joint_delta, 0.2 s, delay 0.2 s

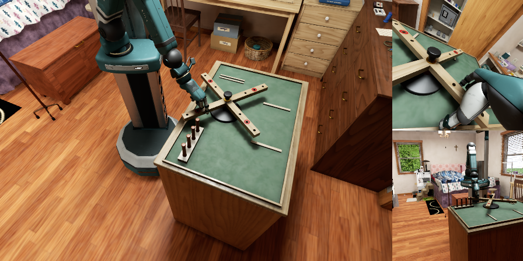R joints -52 25 128 -10 15, 339 402 83, -12 11 -99, 76 65 -2, 58, tips 15 -3 124, 15 96 125, 6 43 74. Torso joints 650. Base. Camera 1004 405 767, -61 -2 -79, -2 100 -1

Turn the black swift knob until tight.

R488485541461567499t500500500i500500500m500500500 B500500500
